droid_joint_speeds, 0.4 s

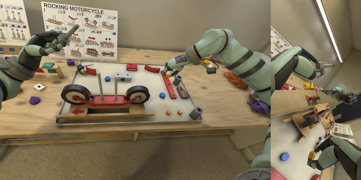R joints 34 88 1 105 -99 84 104, 525 -373 148, 26 -16 -95, 34 94 -6, 12, tips 13 22 104, 13 56 105, 5 37 53. L joints 59 33 -20 101 132 -27 31, 567 2 308, -31 -90 29, -93 23 -29, 10, tips 14 -24 104, 13 -55 105, 6 -38 53. Torso joints 116. Base. Head -25 31. Camera 236 -38 455, 58 -36 -73, -40 -91 13

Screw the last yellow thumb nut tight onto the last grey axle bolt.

[1.74, -0.53, -1.28, -1.04, -0.45, 1.20, -0.20, 1.00, 0.000, 0.000, 0.000, 0.000, 0.000, 0.000, 0.000, 0.000, 0.000, 0.01, 0.02, -0.01, 0.02, -0.01, 0.02, 0.02, 1.00, 0.000, 0.000, 0.000, 0.000, 0.000, 0.000, 0.000, 0.000, 0.000, -0.005, 0.000, 0.000, 0.000, 0.00, 0.00]
